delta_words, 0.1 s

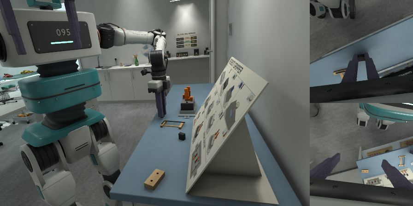R -260 -11 492, 0 100 0, 62 0 78, 128. L 2 330 820, 0 100 0, 49 0 87, 20. Base. Camera 351, -3 32 95, 99 10 0

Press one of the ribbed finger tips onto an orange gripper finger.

R right 0 L right 1 up 25 ccw 7 close 20 B500500500
